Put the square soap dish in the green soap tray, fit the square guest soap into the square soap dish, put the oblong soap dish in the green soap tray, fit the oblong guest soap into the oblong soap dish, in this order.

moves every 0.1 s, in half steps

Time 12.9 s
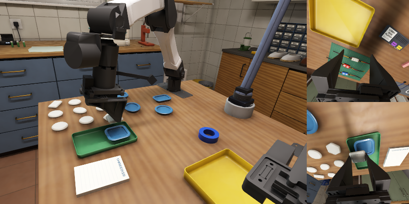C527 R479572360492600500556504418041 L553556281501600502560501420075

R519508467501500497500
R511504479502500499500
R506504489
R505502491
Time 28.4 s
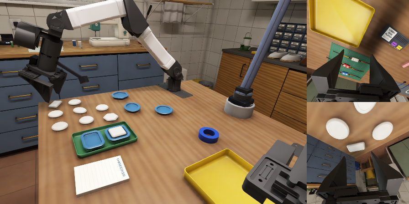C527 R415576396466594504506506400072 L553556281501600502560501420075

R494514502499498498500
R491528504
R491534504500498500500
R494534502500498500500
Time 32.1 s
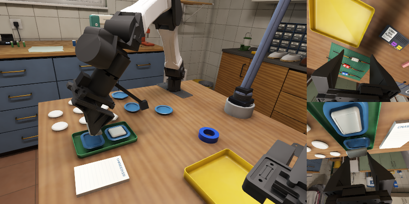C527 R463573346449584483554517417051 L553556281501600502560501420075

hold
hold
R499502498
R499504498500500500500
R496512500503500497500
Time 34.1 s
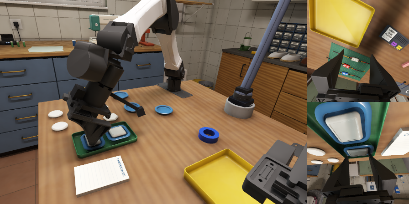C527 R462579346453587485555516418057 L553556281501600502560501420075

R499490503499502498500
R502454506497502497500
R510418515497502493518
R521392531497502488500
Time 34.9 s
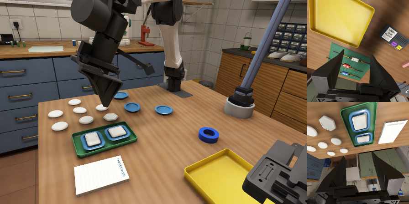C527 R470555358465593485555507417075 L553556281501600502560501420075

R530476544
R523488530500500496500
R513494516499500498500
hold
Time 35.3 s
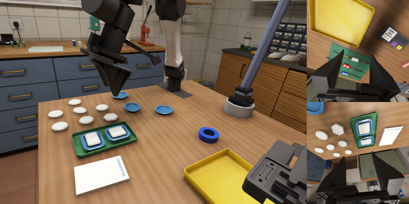C527 R474552363468594486556506417075 L553556281501600502560501420075

R501496504
hold
hold
hold
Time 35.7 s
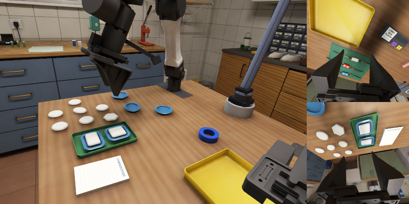C527 R474552364468594486555507417075 L553556281501600502560501420075

hold
hold
hold
hold
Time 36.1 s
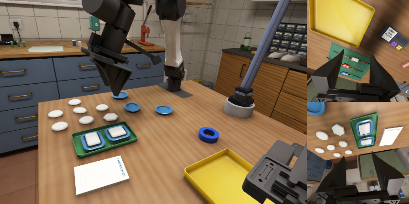C527 R474552364468594486555507417075 L553556281501600502560501420075

done
